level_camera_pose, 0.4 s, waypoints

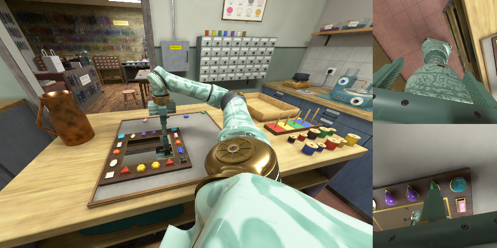R -103 310 484, -1 100 0, 97 1 24, 0. L -294 35 -66, 0 100 0, 38 0 92, 110. Base. Head -68 32. Camera 1427, 0 52 85, 100 0 0
R474578371499600500597501524000 L426509234500600500538500592110 B500500500 E500500

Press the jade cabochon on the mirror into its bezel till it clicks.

R474579371 E501500
